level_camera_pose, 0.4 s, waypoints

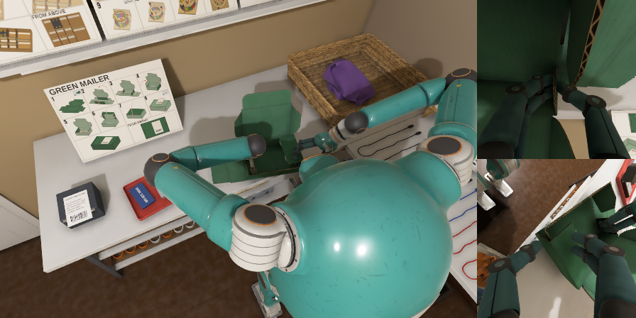R 257 860 589, -58 81 -5, -80 -55 24, 46, tips 0 -32 146, 12 31 147, -12 31 147. L 37 900 632, -11 88 47, -97 0 -23, 0, tips 0 6 144, 12 -8 146, -12 -7 145. Base. Camera 936, 1 83 56, 100 -2 0
R564715397442581495420445524046t500500500i500500500m500500500 L509725408489588547403500477000t500500500i500500500m500500500 B500500500

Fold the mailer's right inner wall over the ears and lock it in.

R564715393436576492428444541046m500499500 L509726408489588546403500478000t500479488i500525485m500516493 B500500499
